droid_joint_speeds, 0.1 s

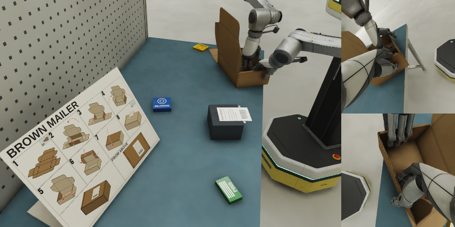R joints 69 35 -83 110 68 -79 58, 509 -35 884, -47 -29 -83, 71 43 -56, 46, tips 14 20 134, 25 82 135, 7 83 136, -11 82 131. L joints 54 57 -66 109 95 -52 -41, 559 157 889, 0 1 -100, 5 100 1, 4, tips 25 -83 120, 29 -103 132, 6 -102 141, -18 -101 134. Torso joints 783. Base. Camera 1214 1032 1540, -19 -75 -63, -97 24 0

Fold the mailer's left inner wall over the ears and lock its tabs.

[0.00, 0.00, 0.00, -0.02, 0.01, 0.00, -0.01, 0.36, 0.000, 0.000, 0.000, 0.000, 0.000, 0.000, 0.000, 0.000, 0.000, 0.000, 0.000, 0.000, -0.04, -0.04, -0.02, -0.05, -0.05, 0.05, 0.02, 1.00, 0.000, 0.000, 0.000, 0.000, 0.000, 0.000, 0.000, 0.011, 0.000, 0.000, 0.000, 0.000, -0.002, 0.000, 0.000, 0.00]
